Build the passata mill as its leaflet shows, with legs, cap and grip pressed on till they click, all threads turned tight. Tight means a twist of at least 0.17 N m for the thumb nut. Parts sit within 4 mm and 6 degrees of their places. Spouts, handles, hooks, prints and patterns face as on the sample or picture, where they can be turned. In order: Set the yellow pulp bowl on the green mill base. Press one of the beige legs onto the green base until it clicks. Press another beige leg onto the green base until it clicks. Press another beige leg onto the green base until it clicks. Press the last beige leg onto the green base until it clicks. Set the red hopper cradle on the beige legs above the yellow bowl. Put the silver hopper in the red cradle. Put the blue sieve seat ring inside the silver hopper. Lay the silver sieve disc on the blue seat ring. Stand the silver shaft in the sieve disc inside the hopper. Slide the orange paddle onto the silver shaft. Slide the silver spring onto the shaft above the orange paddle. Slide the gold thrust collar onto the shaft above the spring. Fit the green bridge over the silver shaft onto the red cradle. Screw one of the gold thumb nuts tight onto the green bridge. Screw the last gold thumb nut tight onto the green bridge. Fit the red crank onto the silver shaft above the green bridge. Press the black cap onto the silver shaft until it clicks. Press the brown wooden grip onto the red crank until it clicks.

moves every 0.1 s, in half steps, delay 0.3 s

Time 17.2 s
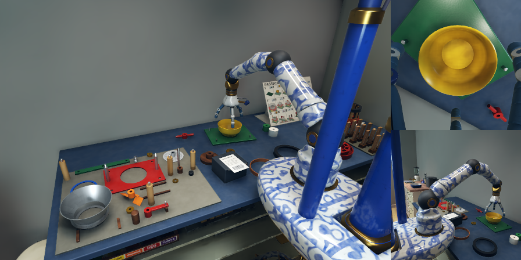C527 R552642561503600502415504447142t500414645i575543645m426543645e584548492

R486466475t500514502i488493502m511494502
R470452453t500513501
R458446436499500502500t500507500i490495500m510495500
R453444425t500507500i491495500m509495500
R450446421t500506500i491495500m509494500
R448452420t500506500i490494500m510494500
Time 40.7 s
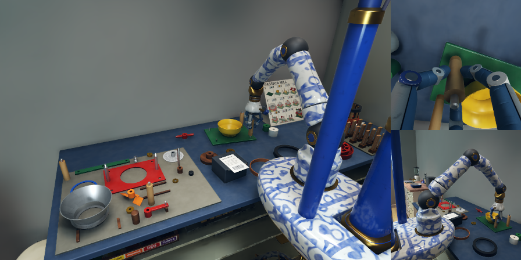C527 R580647550500600501400500496017t500482646i514508646m486508646e594536486

R500508500
Rt501525485i471479476m528482478
Rt501528483i468478472m531480474
Rt501531480i465476467m534479469
Rt501533478i464476465m535478467
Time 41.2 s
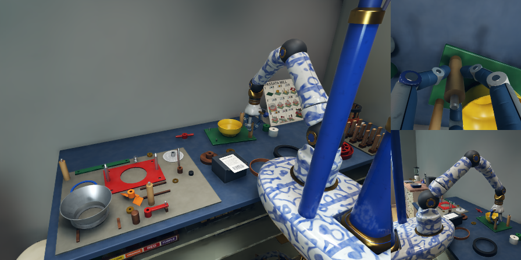C527 R580651549500600501400500496017t500482646i514508646m486508646e594537487

R500510500
R500516500t501532479
R500520500
R500526500i462478465m536479468
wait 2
R500518500
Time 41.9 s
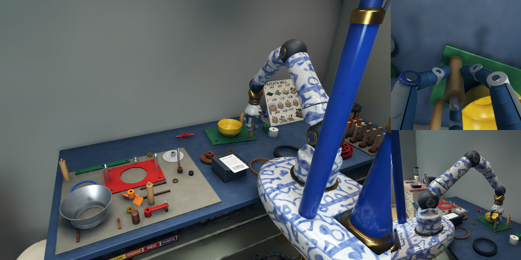C527 R580651549500600501400500496017t500483646i513508646m486508645e594538487

R500510500
R500506500
R500502500
hold
R500502500
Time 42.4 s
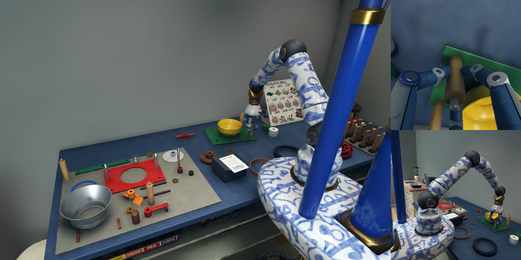C527 R580651549500600501400501496017t500483645i513508646m486509645e594538487

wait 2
Rt500517491i478487486m521488487
Rt500499500i499500500m501500500
Ri501500500m499500500
Rt500499500i501501500m499501500
Rt500499500i501501500m499501500
Rt500498500i501501500m499501500
Rt500491500i509505500m492504500
Rt500490500i510505500m491504500
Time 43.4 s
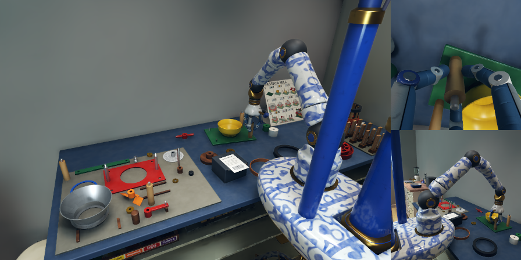C527 R580651549500600501400500496022t500480646i515510646m484510646e594537487

Rt500493500i508504500
hold
hold
hold
R500490500
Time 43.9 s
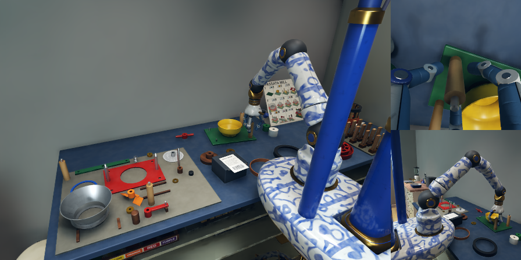C527 R580651549500600501400500496041t500471646i524514647m476514646e594538487

R500470500
R500446500
R500422500
R493418492
R481428479500500500500
R464444464
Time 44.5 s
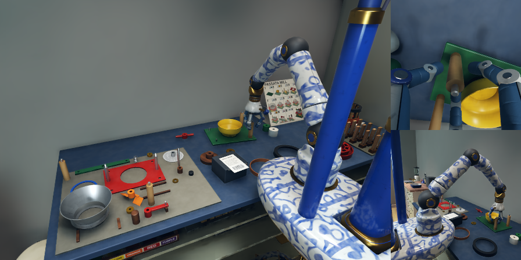C527 R580645550500600501400500496042t500471646i525515647m475514646e595534485

R447456446502500501500
R436466432
R432474425
R431478427499500502500
R431482427501500503500
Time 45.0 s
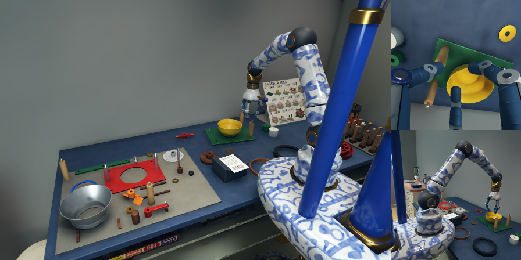C527 R573627542500600503400500496042t500471646i525515647m475514646e594525472

R430486426
R430488426
R428490425501500503500
R431492425
R431492425
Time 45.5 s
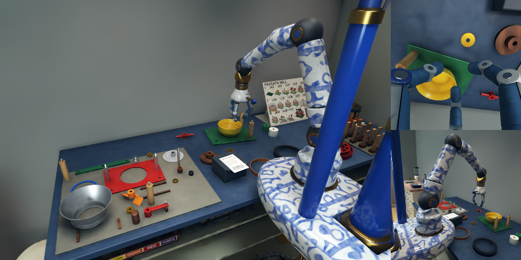C527 R554621521499600504400499496042t500471646i525515647m475514646e591518458

R428494425501500503500
R428496425
R431496425
R431498425502500501500
R431500425
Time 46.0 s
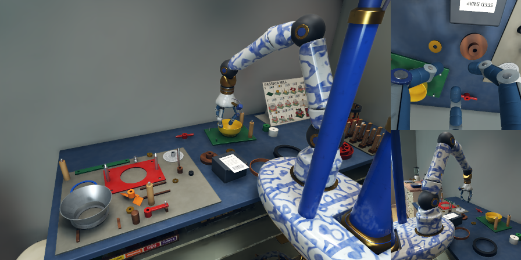C527 R533619500497600506400498496042t500471646i525515647m475514646e587516449

R430500426501498503500
R428502425
R431502425501500503500e463510481
R431504425
R431506425501500503500
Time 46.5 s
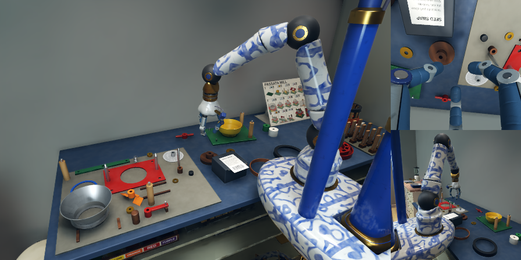C527 R514618479497600508400497496042t500471646i525515647m475514646e581516445

R430508426501500503500
R430510426501500503500
R431512425501500503500
R431514425
R432516425501500503500
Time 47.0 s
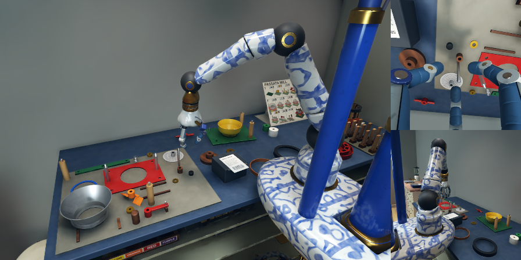C527 R494620459495599509400496496042t500471646i525515647m475514646e568521440

R431522427503500504500
R433526428
R438532433
R443540440501498503500
R457540456
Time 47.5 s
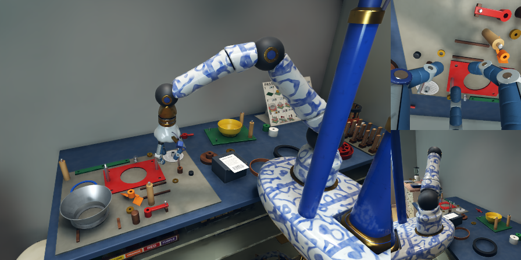C527 R476624440494599510400495496042t500471646i525515647m475514646e553531434

R475534474501500503500
R490524488
R496510498
hold
hold
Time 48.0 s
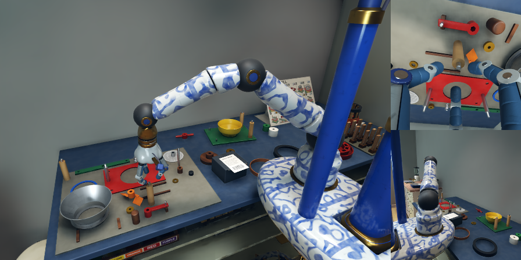C527 R461634423494599512400494496042t500471646i525515647m475514646e541544427

hold
hold
R499512502502500501500
R498526504
R499542502
R501554503
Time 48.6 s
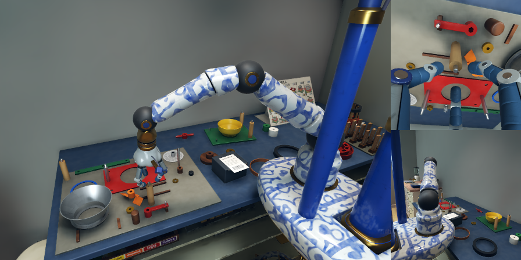C527 R460636423493599512400493496042t500471646i525515647m475514646e540545426

R500550500
R501540498
R503528499
R500520500
R500510500
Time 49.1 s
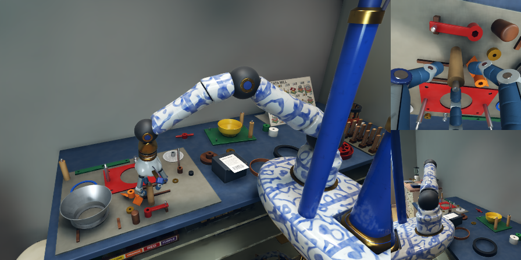C527 R460647424493599513400493496042t500471646i525515647m475514646e537549426

hold
hold
hold
hold
Rt500504500i496497500m503498500
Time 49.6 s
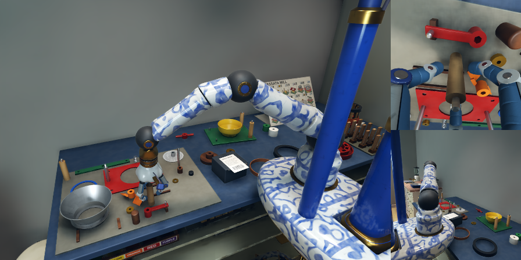C527 R460652424493599513400493496042t500471646i525515647m475514646e536551426

hold
Ri496497500m503498500
Rt500504501i496498500m503498501
Rt500504501i496498500m503498501
Rt500504500i496498500m504498500
Rt500506500i496497500m505498500
Rt500506500i496497500m505497500
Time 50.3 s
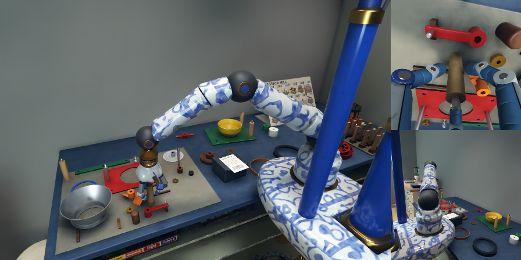C527 R460652424493599513400493496034t500475646i521512647m478513646e536551426

Ri496497500m505498500
Rt500501500i499500500m505497500
Rt500508496i491495495m509495495
Rt500521488i475486483m524486483
Rt500530481i465480471m534480471
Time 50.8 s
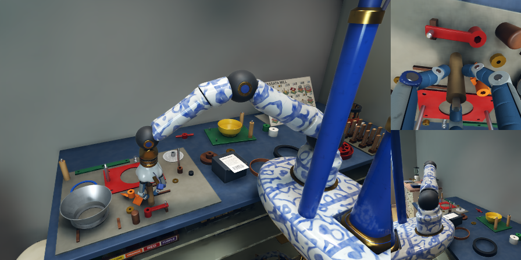C527 R460652424493599513400493496022t500482647i516509647m483510647e536551426

Rt500524486i470483478m528483479
Ri471484479
Rm527483480
R500490500
R500472500
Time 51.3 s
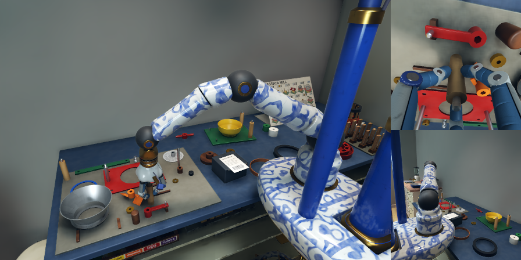C527 R460652424493599513400493496018t500484646i515508646m485509646e536551426

R501458516500498500500
R503454542
R506458568500498500500
R510466590
R513470603498496499500
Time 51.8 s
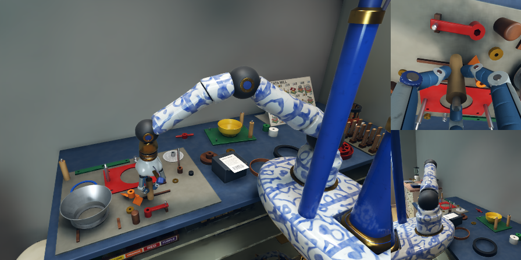C527 R460645426492599513400493495018t500484646i515508646m485509646e537549427

R514476606
R517480605500498500500
R519482604500496500500
R523482606
R525484605501498498500
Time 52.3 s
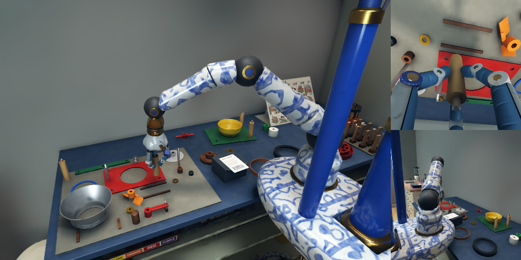C527 R463637452492599511401493492018t500484646i515508646m485509646e542543440

R529488602501498498500
R532490601500496500500
R534490602500496500500
R535490603
R539490600500498500500
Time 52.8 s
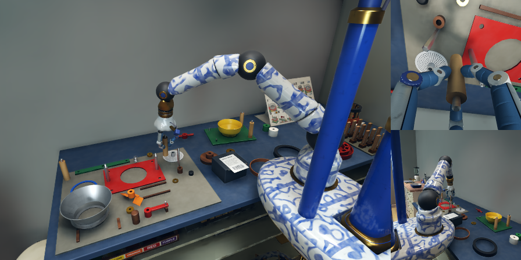C527 R470633481493599511401494489018t500484646i515508646m485509646e548542453

R543492598500496500500
R545494597
R547494598500498500500
R551496595500496500500
R554496592501496498500
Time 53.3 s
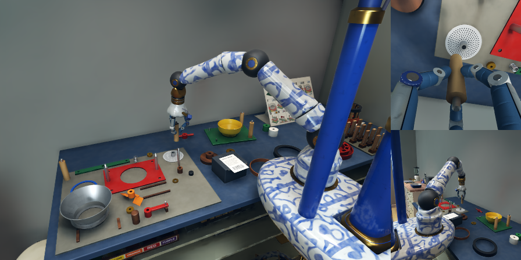C527 R481631509492599510401494486018t500484646i515508646m485509646e554543466

R557498591501498498500
R559500592500498500500
R560502591500496500500
R561504587
R565506584500498500500
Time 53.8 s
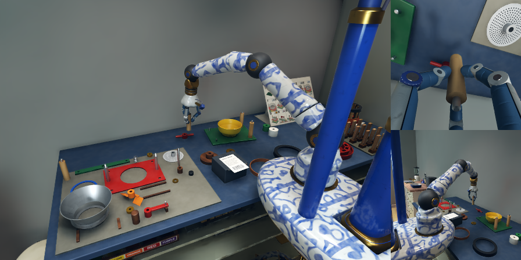C527 R496630535493599509402494483018t500484646i515508646m485509646e561548479

R568508583500496500500
R566514578501496498500
R562520572501498498500t501525485i469483476m528482478
R552522557500498500500
R533524537m528482479
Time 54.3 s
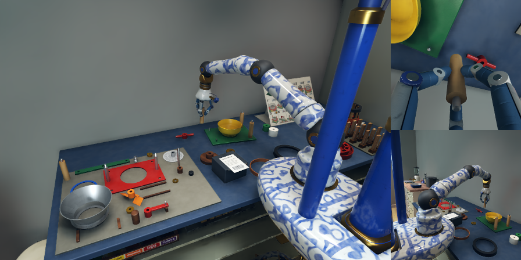C527 R514632559492599508402494480018t500484646i515508646m485509646e569557491

R516518517t501526484i468482475m530481477
R504506504
R502500501
hold
hold
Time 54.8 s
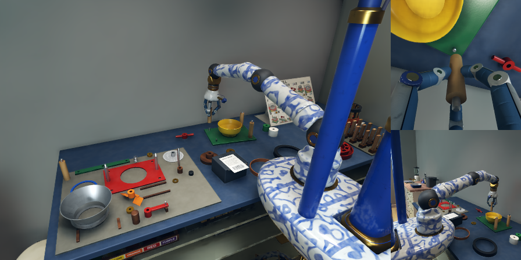C527 R524637570493599507402494479018t500484646i515508646m485509646e572568498

R500512500
R501528503499500497500
R501538503
R499540502
R502530501
R502522501
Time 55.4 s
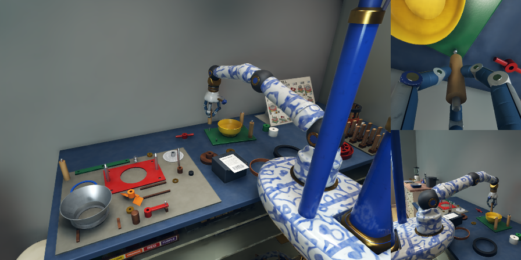C527 R524640571494600507402495479017t500484646i515508646m485509646e572570498

R500518500
R500514500
R500512500
R500512500
R500508500
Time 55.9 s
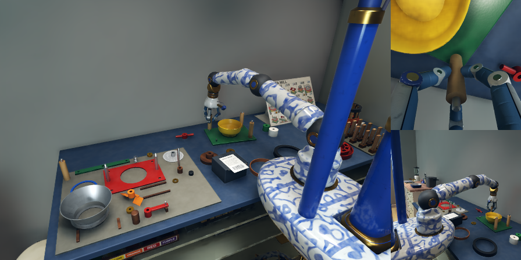C527 R524649571494600507402496479017t500484646i515508646m485509646e572573499

hold
Rt501529481i465480470m533479472
Rt501531479i462479466m536477468
Rt501531479
R500508500t501531479
R500514500t501531479
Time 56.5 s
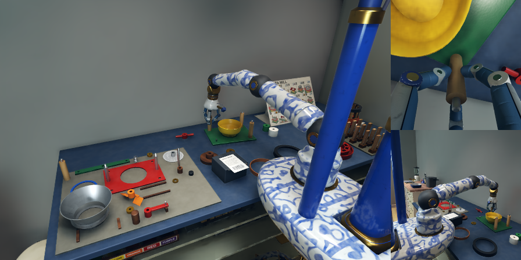C527 R524651571494600507402496479017t500484646i514508646m485509646e571574499

R500520500
R500526500
Rm537479467
hold
hold
R500516500
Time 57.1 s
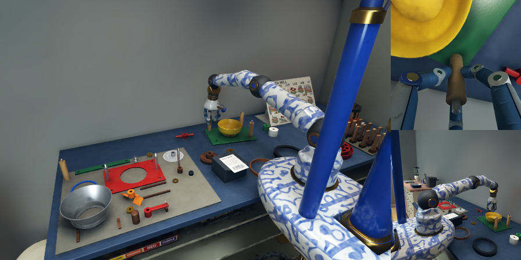C527 R524651571493599508402495479017t500485645i514508645m485509645e571575499

R500510500
R500506500
R500500500
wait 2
Rt500517491i479488487m521487487
Rt500501500i499500500m501500500
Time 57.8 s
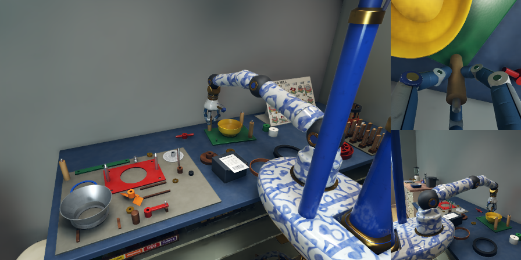C527 R524651571494600507402496479017t500485645i514508645m485509645e571575499

Rt500499500i501500500m499500500
Rt500499500i501501500m499501500
Rt500498499i501500499m499500499
Rt500498499i501501499m499501499
Rt500490500i508505500m492504500
Rt500490501i510506501m491505501
Ri508504501m493503501
Ri503502501
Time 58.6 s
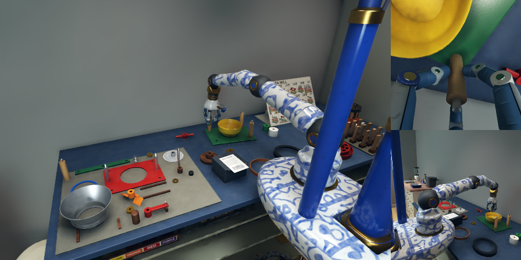C527 R524651571494600507402496479023t500481645i517510646m483511646e571575499

R500492500
R500478500
R500456500
R500432500
R502424496
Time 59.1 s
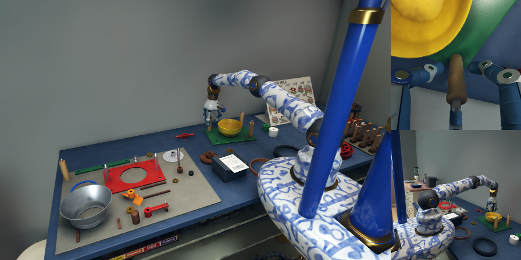C527 R524651571494600507402496479042t500471646i525515647m475514646e571574499

R504428493
R505444491
R505466489498500499500
R505486491
hold
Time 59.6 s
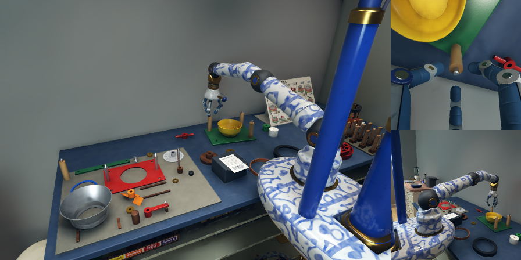C527 R524634571494600508402496479042t500471646i525515647m475514646e572568497

hold
hold
B500501500
B500505500
B499510500
B499515500
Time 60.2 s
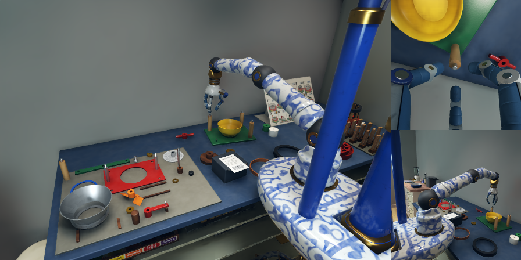C527 R525629569494600507402496479042t500471646i525515647m475514646e573564496

B499519500
B499524500
B499529500
B499533500
B498537501
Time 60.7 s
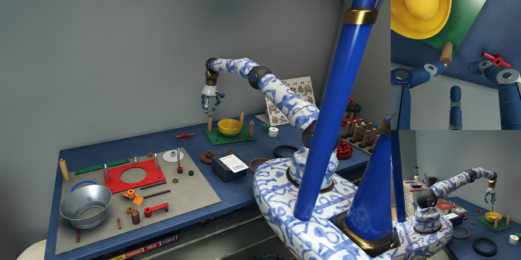C527 R520629566494600507402496479042t500471646i525515647m475514646e567564494

B498540501
B498543500
B498546500
B498549500
B498551500
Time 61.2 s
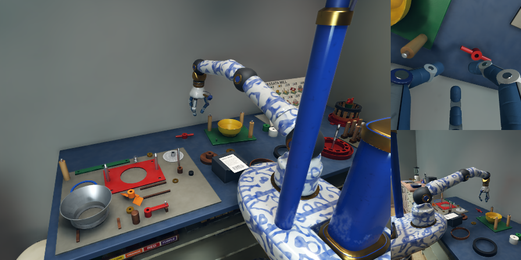C527 R502629558494600507402496478042t500471646i525515647m475514646e550564485

B497553501
B497553501
B498554500
B498554500
B497554501
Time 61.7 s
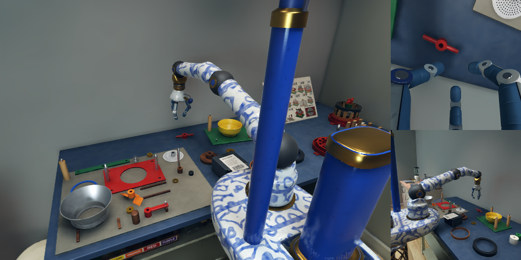C527 R477629546494600507402496478042t500471646i525515647m475514646e525564474

B497554501
B498552500
B498550500
B498547500
B498545500
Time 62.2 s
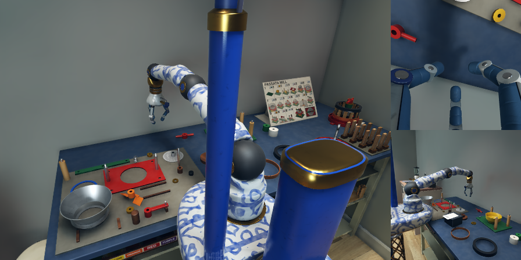C527 R452629534494600507402496478042t500471646i525515647m475514646e497564460

B498543500
B498540501
B498535501
B499531500
B499527500
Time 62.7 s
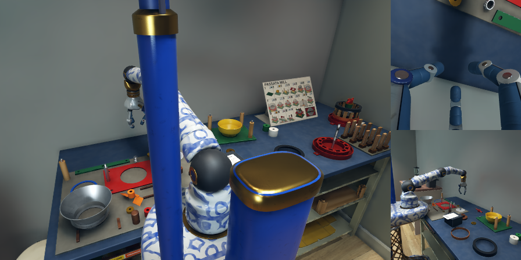C527 R425629522494600507402496478042t500471646i525515647m475514646e473564449

B499523500
B499518500
B499513500
B500508500
hold
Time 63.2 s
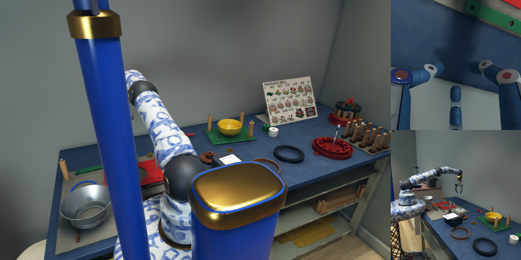C527 R410629514494600507403496478042t500471646i525515647m475514646e458564442

hold
hold
hold
hold
hold
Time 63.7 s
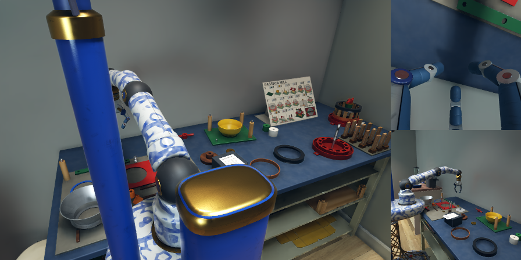C527 R407629513494600507403496478042t500471646i525515647m475514646e455564441

R493484492
R483466480
R468452461498500499500
R455446443496500498500
R444446433497500496500
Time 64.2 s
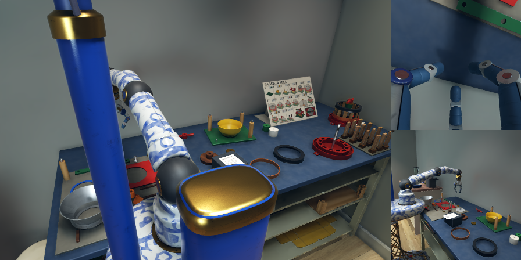C527 R406628512494600507403496478042t500471646i525515647m475514646e454563440

R440452429
R439464426496500498500
R437472425
R434486423496500498500
R435500422496500498500
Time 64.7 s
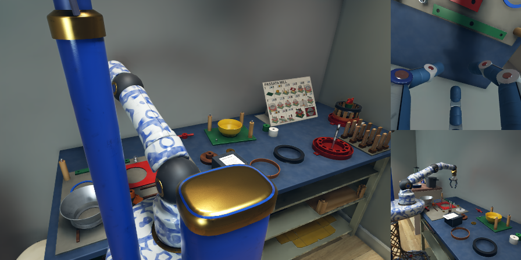C527 R393614497496600506402497478042t500471646i525515647m475514646e449554432

R437516425496500498500
R440534429496500498500
R445554436496500498500
R452570444
R464576457498500499500
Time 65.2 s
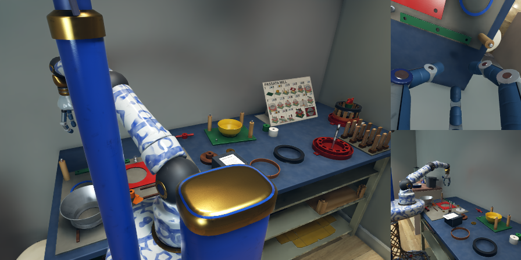C527 R375612476498600503402499478042t500471646i525515647m475514646e440552423

R473574468498500499500
R483558480498500499500
R491536491
R496518495
hold
